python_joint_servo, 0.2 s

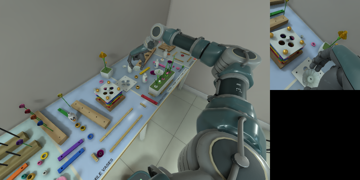R joints 88 73 -86 82 114 -62 -31, 560 -358 221, -8 11 -99, 79 61 0, 40, tips 15 14 125, 24 68 126, 6 69 126, -10 41 59, -22 41 54. Torso joints 710. Base. Head -34 49. Camera 118 -50 629, 54 -37 -75, -56 -83 0
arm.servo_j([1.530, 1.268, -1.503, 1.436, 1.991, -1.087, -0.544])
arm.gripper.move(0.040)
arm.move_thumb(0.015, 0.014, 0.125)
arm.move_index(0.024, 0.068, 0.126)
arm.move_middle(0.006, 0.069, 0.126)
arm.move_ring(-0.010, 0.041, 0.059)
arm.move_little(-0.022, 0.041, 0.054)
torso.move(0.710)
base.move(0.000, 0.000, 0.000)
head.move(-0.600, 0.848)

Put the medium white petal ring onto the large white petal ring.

arm.servo_j([1.528, 1.323, -1.455, 1.363, 2.074, -1.235, -0.747])
arm.gripper.move(0.025)
arm.move_thumb(0.016, 0.020, 0.124)
arm.move_index(0.023, 0.066, 0.125)
arm.move_middle(0.006, 0.065, 0.124)
arm.move_little(-0.021, 0.041, 0.054)
